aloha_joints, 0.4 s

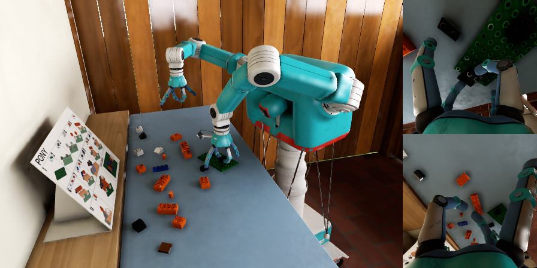R joints 89 88 -68 119 107 -92 -51, 402 -341 201, 1 -1 -100, -21 98 -1, 12, tips 0 -13 111, 96 0 109, 0 13 111, -96 0 109. L joints 124 17 -117 102 -64 43 3, 369 -7 36, 1 0 -100, 6 -100 0, 27, tips 0 20 110, 75 0 121, 0 -20 110, -76 0 121. Torso joints 303. Base. Camera 886 891 651, -39 -81 -43, -89 45 -5
[2.166, 0.300, -2.045, 1.783, -1.120, 0.758, 0.057, 0.21, 0.000, 0.020, 0.110, 0.075, 0.000, 0.121, 0.000, -0.020, 0.110, -0.076, 0.000, 0.121, 1.552, 1.537, -1.181, 2.069, 1.860, -1.607, -0.882, 0.10, 0.000, -0.013, 0.111, 0.096, 0.000, 0.109, 0.000, 0.013, 0.111, -0.096, 0.000, 0.109, 0.303, 0.000, 0.000, 0.000]

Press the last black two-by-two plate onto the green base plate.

[2.180, 0.228, -2.063, 1.791, -1.129, 0.698, 0.228, 0.10, 0.000, 0.006, 0.101, 0.075, 0.000, 0.122, 0.000, 0.001, 0.096, -0.075, 0.000, 0.122, 1.552, 1.538, -1.181, 2.070, 1.860, -1.606, -0.883, 0.10, 0.000, -0.013, 0.111, 0.096, 0.000, 0.108, 0.000, 0.013, 0.111, -0.096, 0.000, 0.108, 0.303, 0.000, 0.000, 0.000]
